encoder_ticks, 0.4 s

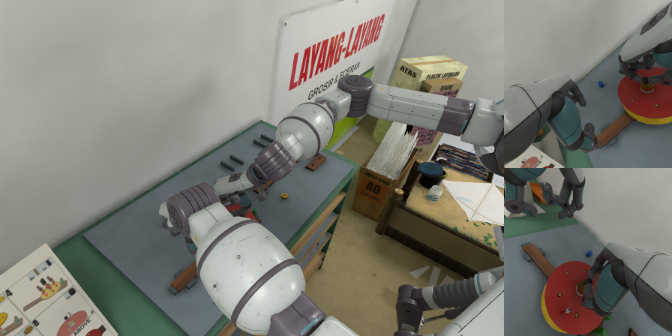R joints 114 9 -94 88 51 -76 79, 783 201 954, -1 0 -100, 100 10 -1, 2, tips 25 41 133, 27 72 135, 8 56 78. L joints 106 61 -77 88 85 -57 0, 833 374 1002, -1 0 -100, -89 45 1, 27, tips 24 -25 133, 25 -91 135, 8 -54 93. Torso joints 442. Base. Camera 499 808 1677, 27 -73 -63, -92 -39 7
3341,2156,980,3046,2628,1181,2944,2,25,41,133,27,72,135,8,56,78,3260,2739,1168,3054,3013,1397,2053,27,24,-25,133,25,-91,135,8,-54,93,442,0,0,2048

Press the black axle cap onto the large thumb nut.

3334,2155,978,3042,2622,1185,2945,0,26,46,132,28,66,133,8,56,78,3259,2738,1168,3052,3013,1397,2052,27,25,-25,133,25,-91,135,8,-54,93,442,0,0,2048
